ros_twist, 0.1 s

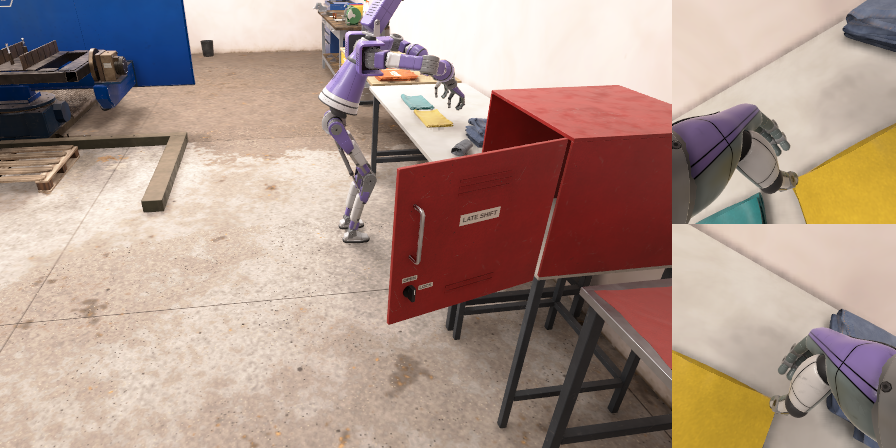R 576 -123 918, -15 14 -98, 99 -1 -15, 32, tips 15 23 124, 21 71 125, 4 70 125, -13 71 122. L 577 118 918, -14 -13 -98, -99 0 15, 32, tips 15 -23 124, 21 -70 125, 4 -71 125, -13 -71 122. Base. Camera -550 -2869 1742, 13 86 -50, 99 -15 0

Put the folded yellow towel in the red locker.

right_twist: {linear: {x: -0.124, y: 0.014, z: 0.002}, angular: {x: 0.01, y: -0.41, z: -0.01}}
right_gripper: {position: 0.039}
right_thumb: {thumb_x: -0.001, thumb_y: -0.019, thumb_z: 0.000}
right_index: {index_x: 0.000, index_y: 0.021, index_z: 0.000}
right_middle: {middle_x: 0.000, middle_y: 0.030, middle_z: 0.000}
right_ring: {ring_x: 0.000, ring_y: 0.019, ring_z: 0.000}
left_twist: {linear: {x: -0.123, y: -0.005, z: 0.009}, angular: {x: -0.07, y: -0.42, z: -0.08}}
left_gripper: {position: 0.039}
left_thumb: {thumb_x: -0.001, thumb_y: 0.019, thumb_z: 0.000}
left_index: {index_x: 0.000, index_y: -0.030, index_z: 0.000}
left_middle: {middle_x: 0.000, middle_y: -0.028, middle_z: 0.000}
left_ring: {ring_x: 0.000, ring_y: -0.030, ring_z: 0.000}
cmd_vel: {linear: {x: 0.000, y: 0.000}, angular: {z: 0.00}}
